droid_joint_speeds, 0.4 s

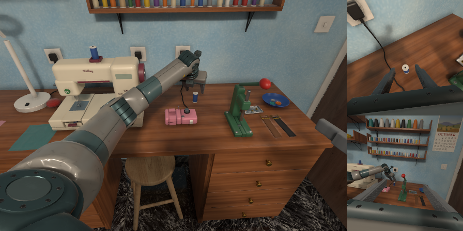R joints 39 19 -18 137 -131 69 14, 584 -18 324, 61 79 -7, 79 -62 -5, 128. L joints 59 43 -36 70 -143 77 31, 835 545 87, 56 23 -79, 37 -93 0, 70. Torso joints 594. Camera 121 59 573, 59 53 -61, 66 -75 0

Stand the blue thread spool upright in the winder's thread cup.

[0.00, 0.00, 0.00, 0.00, 0.00, 0.00, 0.00, 0.00, 0.00, -0.02, -0.01, -0.05, -0.01, -0.04, -0.02, 0.46, 0.000]
